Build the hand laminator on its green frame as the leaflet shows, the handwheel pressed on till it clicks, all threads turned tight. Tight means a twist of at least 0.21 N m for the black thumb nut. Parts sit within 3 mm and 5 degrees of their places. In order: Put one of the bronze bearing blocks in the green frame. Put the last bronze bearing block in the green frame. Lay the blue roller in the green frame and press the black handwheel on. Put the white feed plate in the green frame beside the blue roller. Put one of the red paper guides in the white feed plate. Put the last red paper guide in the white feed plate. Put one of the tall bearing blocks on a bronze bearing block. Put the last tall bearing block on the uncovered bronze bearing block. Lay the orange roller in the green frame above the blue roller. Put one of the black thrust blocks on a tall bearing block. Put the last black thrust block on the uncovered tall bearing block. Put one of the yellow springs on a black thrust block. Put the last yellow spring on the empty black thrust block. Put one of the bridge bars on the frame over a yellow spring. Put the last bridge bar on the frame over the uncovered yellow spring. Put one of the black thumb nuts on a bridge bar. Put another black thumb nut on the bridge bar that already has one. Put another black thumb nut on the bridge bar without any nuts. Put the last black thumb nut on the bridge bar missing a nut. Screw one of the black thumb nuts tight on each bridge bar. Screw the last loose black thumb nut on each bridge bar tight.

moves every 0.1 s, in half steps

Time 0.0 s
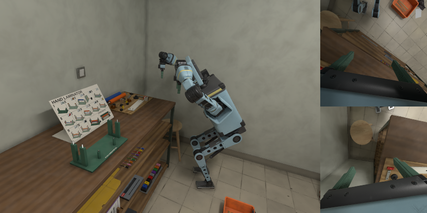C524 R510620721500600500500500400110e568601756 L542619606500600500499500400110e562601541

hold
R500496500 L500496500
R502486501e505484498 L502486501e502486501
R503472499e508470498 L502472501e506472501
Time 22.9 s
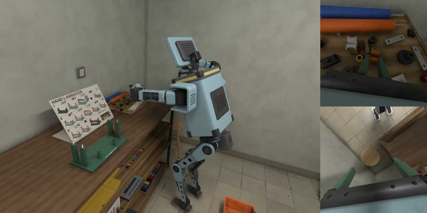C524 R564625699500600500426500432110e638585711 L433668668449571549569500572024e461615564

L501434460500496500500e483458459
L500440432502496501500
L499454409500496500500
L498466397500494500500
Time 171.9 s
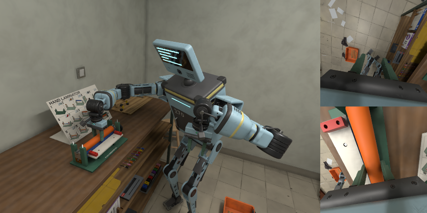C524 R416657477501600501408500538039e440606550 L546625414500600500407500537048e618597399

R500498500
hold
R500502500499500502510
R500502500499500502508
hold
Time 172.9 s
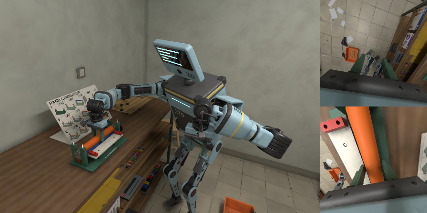C524 R416656477500600500408500539047e440605550 L546625414500600500407500537048e618597399

R500436500
R500420504501500498495
R494406524501498498500
R488412553500496500500
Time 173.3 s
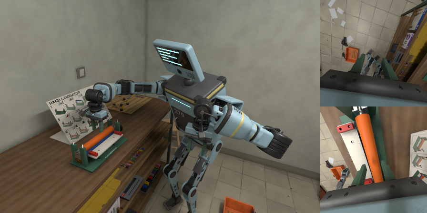C524 R416640479500600501408500538042e440598551 L546625414500600500407500537048e618597399

R481438587500494500500
R475470616500494500500
R474488626500492500500
R477492628500492500500e488502621
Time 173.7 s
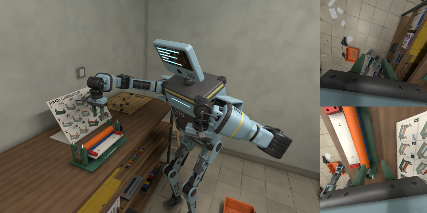C524 R412631502500600500406500533042e436595572 L546625414500600500407500537048e618597399

R480494627501492498500e499500617
R482494628501492498500
R484492629500492500500
R487500631501492498500
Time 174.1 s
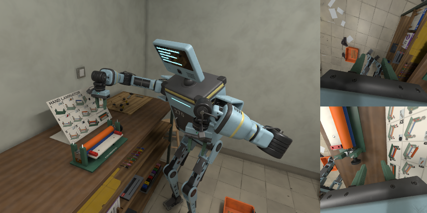C524 R408629529500600500404500528042e438596597 L546625414500600500407500537048e618597399

R491496629501492498500
R493496630502492501500
R495498629502492501500
R499500631500492500500
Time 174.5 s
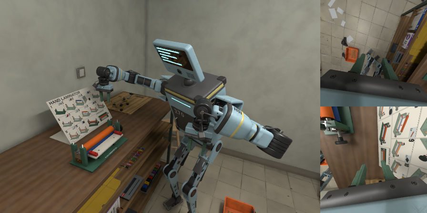C524 R407629558500600500402500522042e446599619 L546625414500600500407500537048e618597399

R501500630501492498500
R502504628501492498500
R505512627500492500500
R510522627502492501500
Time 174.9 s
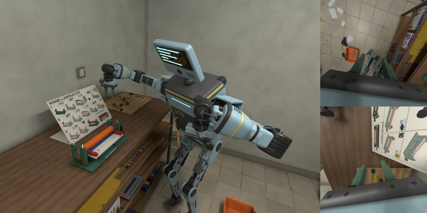C524 R408630585500600499401500516042e459602637 L546625414500600500407500537048e618597399

R513532625502492501500
R513544620500492500500e572516561
R515556617501492498500e572518552
R515564612500492500500e570516544
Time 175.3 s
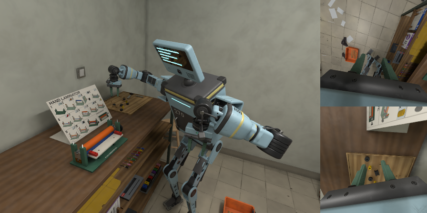C524 R412640612500600500400500510042e475605650 L546625414500600500407500537048e618597399

R518568607500494500500e568512538
R518570602502494501500e563508531
R515564587502494501500e551508523
R514554571
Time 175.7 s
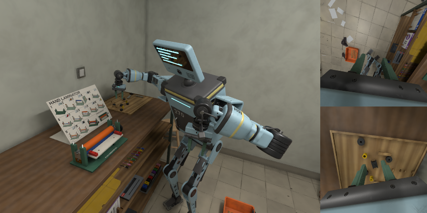C524 R416654633500600500400500505042e488607657 L546625414500600500407500537048e617597399

R510538550500498500500
R506526532500498500500
R503514515
hold
